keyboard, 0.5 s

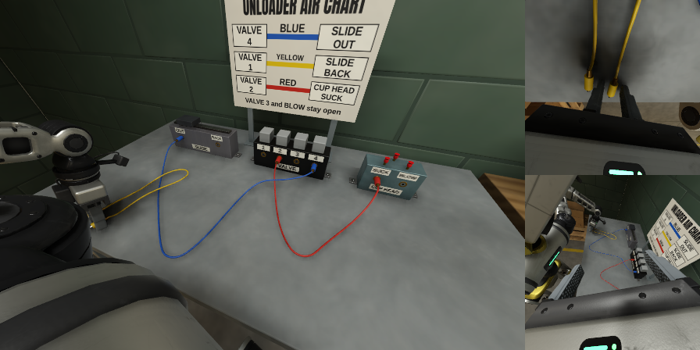R 255 -96 96, -76 45 46, 28 -41 87, 110. L -403 372 278, -14 97 -18, 79 0 -61, 28. Base. Head 35 39. Camera 387, 0 63 77, 100 0 0

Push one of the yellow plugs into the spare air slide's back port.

L> f1 x28
